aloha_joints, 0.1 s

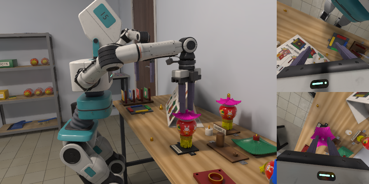R joints 130 55 -126 73 -69 95 -114, 500 -442 183, 0 0 -100, 81 58 0, 38. L joints 140 11 -108 95 139 -83 118, 353 -1 243, 0 0 -100, -71 71 0, 110. Torso joints 269. Base. Camera 286 -1256 443, 2 98 -22, 100 -3 -4
[2.447, 0.190, -1.884, 1.666, 2.419, -1.443, 2.059, 0.86, 2.270, 0.956, -2.196, 1.274, -1.204, 1.660, -1.983, 0.30, 0.269, 0.000, 0.000, 0.000]

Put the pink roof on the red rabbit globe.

[2.447, 0.190, -1.884, 1.666, 2.419, -1.443, 2.059, 0.86, 2.270, 0.956, -2.196, 1.274, -1.203, 1.661, -1.983, 0.30, 0.269, 0.000, 0.000, 0.000]
